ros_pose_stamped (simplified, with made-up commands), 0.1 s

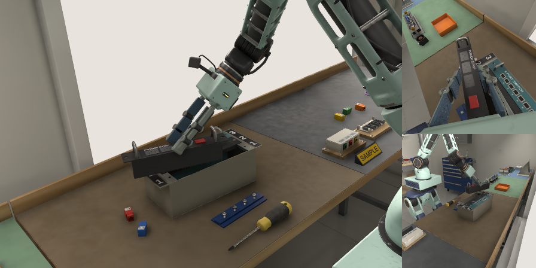R 564 91 198, 27 65 -71, 92 -39 -1, 43. Base. Camera -154 602 639, 70 -57 -44, -65 -76 -6
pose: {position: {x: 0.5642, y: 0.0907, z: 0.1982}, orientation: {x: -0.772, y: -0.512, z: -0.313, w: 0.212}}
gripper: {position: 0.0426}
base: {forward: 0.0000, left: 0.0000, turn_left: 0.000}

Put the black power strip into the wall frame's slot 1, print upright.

pose: {position: {x: 0.5612, y: 0.0347, z: 0.1972}, orientation: {x: -0.718, y: -0.584, z: -0.295, w: 0.238}}
gripper: {position: 0.0330}
base: {forward: 0.0002, left: 0.0000, turn_left: 0.000}
